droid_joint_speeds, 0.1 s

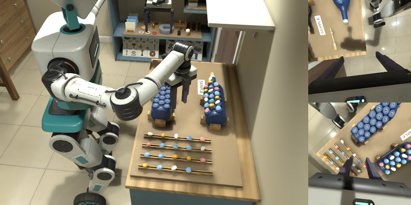R joints 101 35 -90 89 -82 96 -71, 501 -173 212, 1 0 -100, 82 57 1, 48. L joints 129 66 -116 99 106 -98 114, 430 383 254, 0 0 -100, -99 12 0, 128. Torso joints 340. Base. Camera 385 -976 988, 1 72 -69, 100 -1 0

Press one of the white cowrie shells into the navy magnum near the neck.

[-0.35, 0.44, -0.23, 0.27, -0.32, -0.44, 0.91, 0.72, 0.00, 0.00, 0.00, 0.00, 0.00, 0.00, 0.00, 0.00, 0.001, 0.000, 0.000, 0.00]
